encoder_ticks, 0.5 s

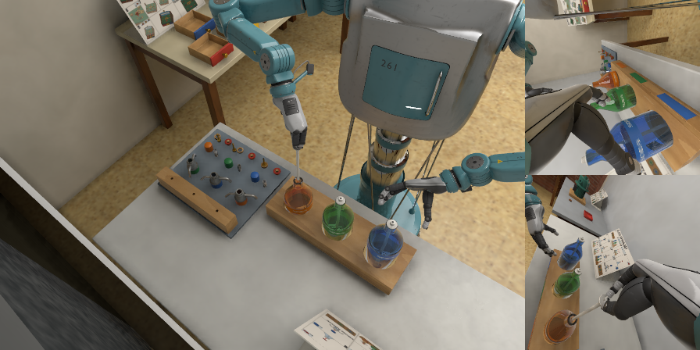R joints 71 67 -72 133 66 -57 26, 394 -177 1104, 4 4 -100, 73 68 6, 2, tips 15 34 124, 16 56 125, 7 45 62. L joints 51 59 -107 121 -49 -26 33, 355 131 913, 81 -12 -58, 15 99 0, 96, tips 16 19 119, 21 -113 120, 4 -113 122. Torso joints 421. Base. Camera 970 132 1896, -46 -35 -82, -50 86 -9
2861,2811,1226,3565,2800,1404,2342,2,15,34,124,16,56,125,7,45,62,2624,2714,825,3421,1495,1758,2419,96,16,19,119,21,-113,120,4,-113,122,421,0,0,2048

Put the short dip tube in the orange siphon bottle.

2843,2811,1218,3563,2776,1419,2344,0,16,43,121,17,49,123,7,45,62,2624,2714,825,3422,1495,1757,2419,96,16,20,119,21,-113,120,4,-114,121,421,0,0,2048
